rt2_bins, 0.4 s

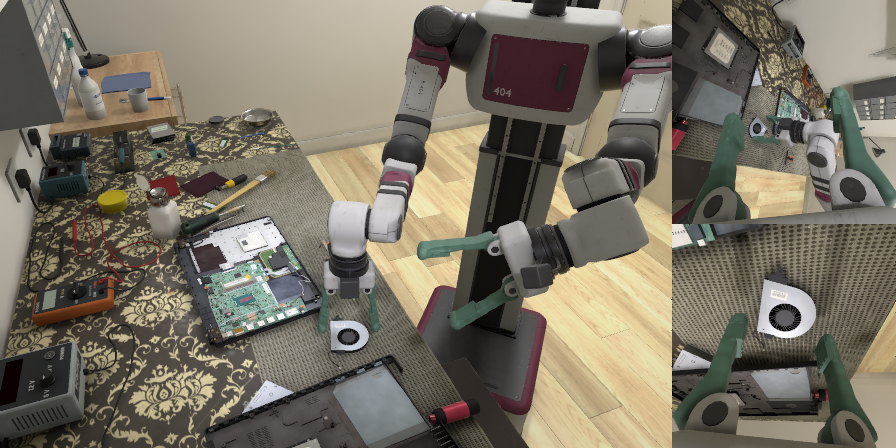R 586 -188 800, 12 6 -99, -45 89 0, 81. L 678 -11 1039, 33 -82 -46, -1 -49 87, 100. Camera 1186 79 1502, -73 -35 -59, -43 90 -1

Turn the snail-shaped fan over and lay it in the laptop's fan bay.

0 127 130 106 128 128 128 48 128 128 128 128 128 128 1
